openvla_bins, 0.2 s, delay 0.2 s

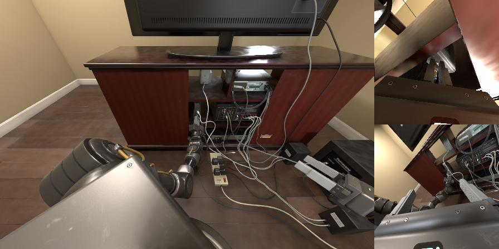R 345 112 362, -51 -51 69, 79 4 62, 110. L 72 -45 913, 6 -86 51, -67 -41 -62, 11. Head 45 41. Camera 812, 0 -75 -66

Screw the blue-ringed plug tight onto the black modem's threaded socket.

128 128 128 128 128 128 255 127 126 127 112 93 168 0 128 128
